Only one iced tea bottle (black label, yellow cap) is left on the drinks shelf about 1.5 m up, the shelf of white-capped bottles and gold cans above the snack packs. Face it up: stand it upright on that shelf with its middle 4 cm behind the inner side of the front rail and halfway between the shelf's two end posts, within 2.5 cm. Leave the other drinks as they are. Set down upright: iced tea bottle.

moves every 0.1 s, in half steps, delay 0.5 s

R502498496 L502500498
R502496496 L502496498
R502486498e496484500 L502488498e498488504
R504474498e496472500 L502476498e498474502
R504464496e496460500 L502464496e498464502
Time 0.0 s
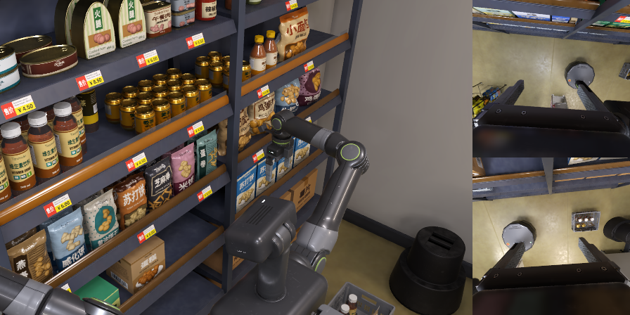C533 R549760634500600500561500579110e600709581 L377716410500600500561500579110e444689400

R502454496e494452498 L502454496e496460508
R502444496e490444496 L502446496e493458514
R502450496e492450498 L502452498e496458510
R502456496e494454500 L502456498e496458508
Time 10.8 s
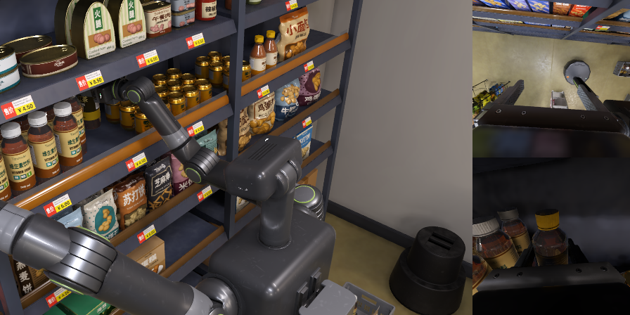C533 R388669609411518543543499590061e484713571 L377674410500600500561500579110e445646399

hold
hold
R508496498
hold
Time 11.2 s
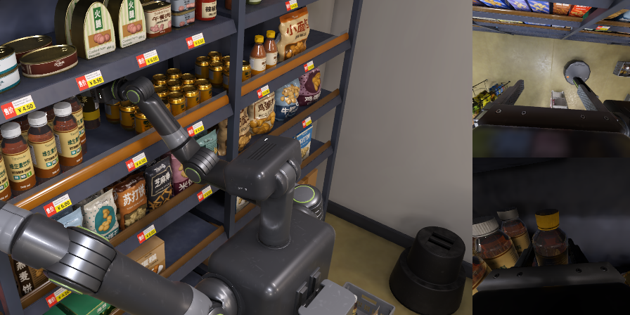C533 R388669609411518543543499590061e484713571 L376674410500600500561500579110e445646399

hold
hold
R520494493
R535494486
R553494475
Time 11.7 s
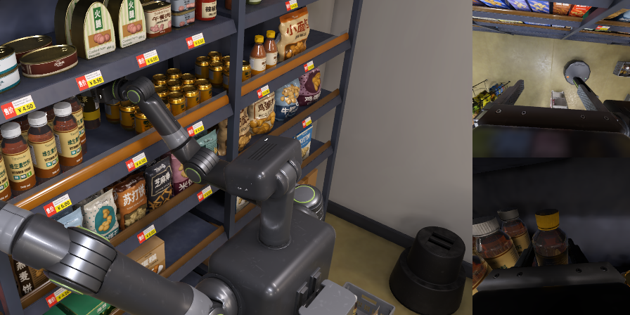C533 R388669609411518543543499590061e484713571 L377674410500600500561500579110e445646399

R568492463
R574494456
R573496452
R569498445
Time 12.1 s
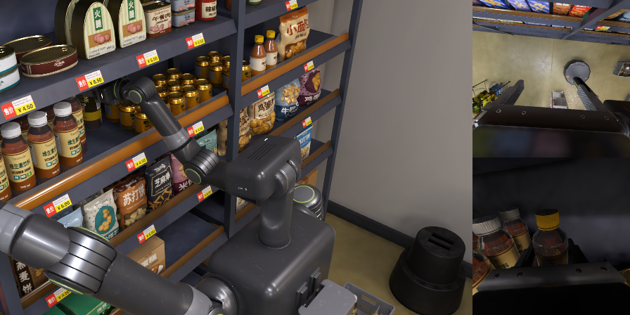C533 R391668607411518543543499590061e485715572 L377674410500600500561500579110e445646399

R563500445
R553504451
R544510460
R529514477
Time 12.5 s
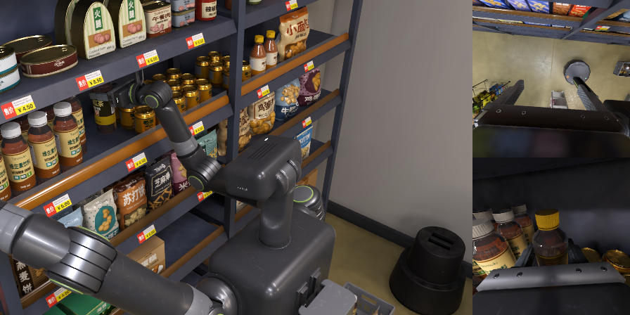C533 R406668598411517543543499590061e487724573 L377674410500600500561500579110e445646399

R514514493
R506512498
R506508500
R506502498
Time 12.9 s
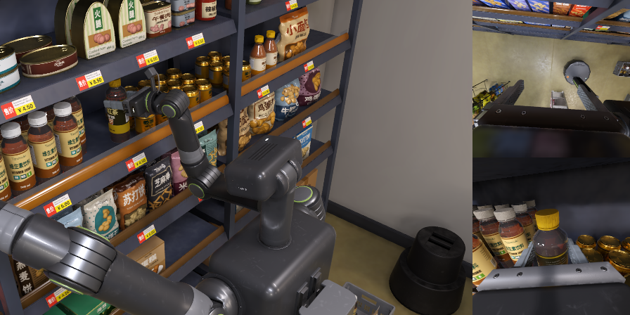C533 R417669588411517543543499590061e486729571 L377674410500600500561500579110e445646399

hold
hold
hold
R504500500498500500521
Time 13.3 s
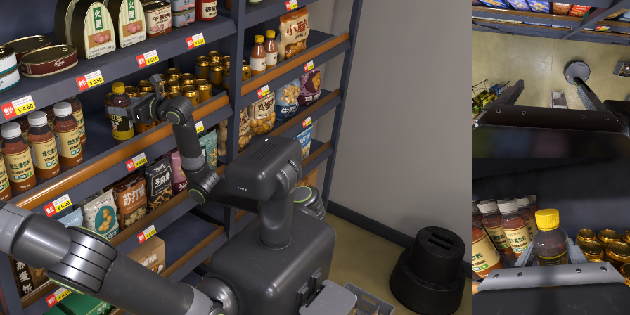C533 R418672587411518543543500590061e487732570 L377674410500600500561500579110e445646399

hold
R504500500500500500500
hold
hold
hold
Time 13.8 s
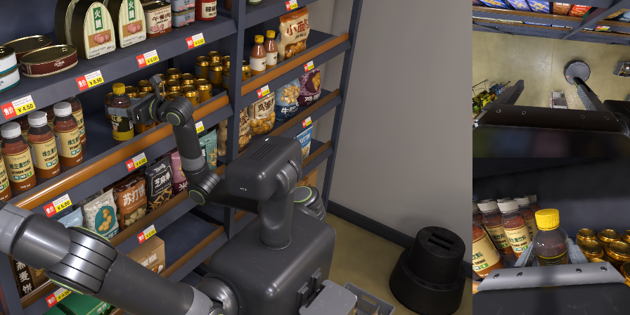C533 R418673587411517543543500590061e487733570 L377674410500600500561500579110e445646399

R508500500
R518498495
R533496488500500502500
R555494477502500506500
R574492468503500510500
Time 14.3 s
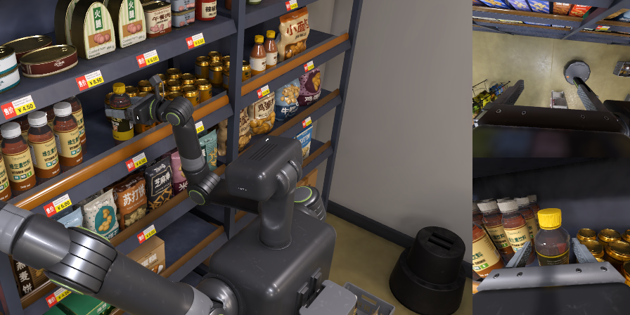C533 R418673586411517543543500590082e487733570 L377674410500600500561500579110e445646399

R580490464505500512500
R578488466505500510500
R561490475
R541492484500500502500
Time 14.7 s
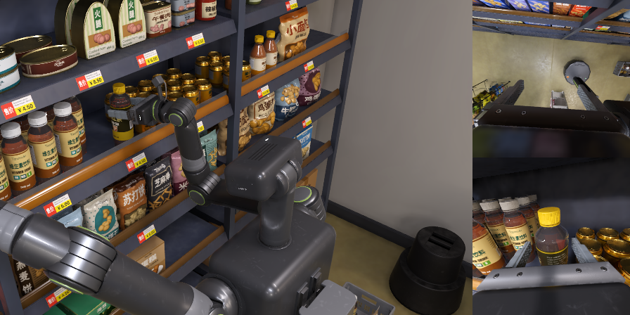C533 R422673584411516543543500590082e487734570 L377674410500600500561500579110e445646399

R520496493
R508498498
hold
hold
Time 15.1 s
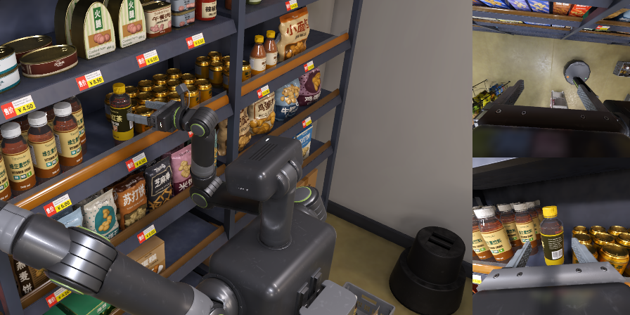C533 R439671577410508543543500590082e489736572 L377674410500600500561500579110e445646399

hold
hold
hold
hold
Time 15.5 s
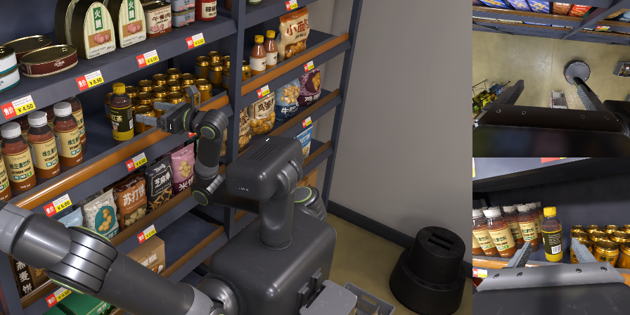C533 R442670575410507543543500590082e489735572 L377674410500600500561500579110e445646399

hold
hold
L506498500
hold
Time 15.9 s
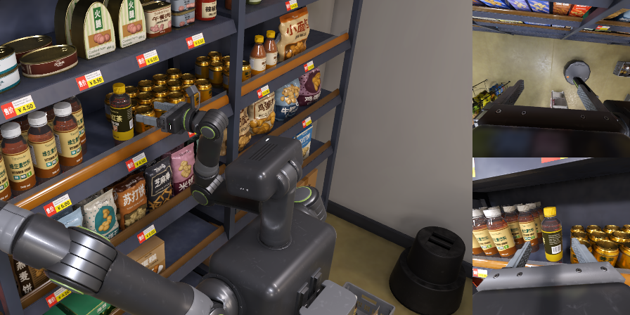C533 R442670575410507543543500590082e489735572 L377674410500600500561500579110e445646399

hold
hold
hold
hold
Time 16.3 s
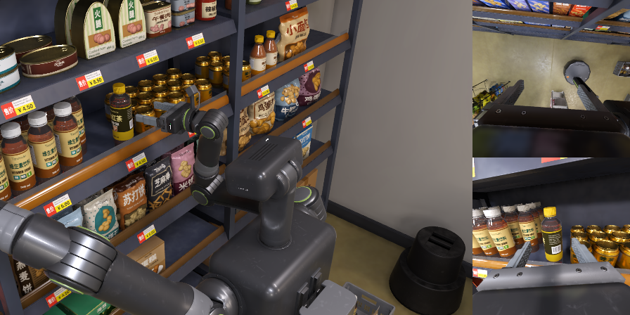C533 R442670575410507543543500590082e489735572 L377674410500600500561500579110e445646399

hold
hold
hold
hold
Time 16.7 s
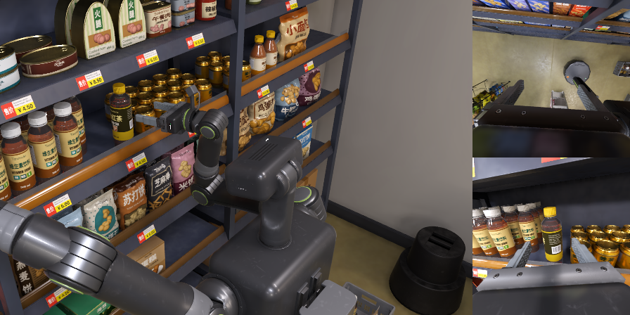C533 R442670575410507543543500590082e489735572 L377674410500600500561500579110e445646399

done
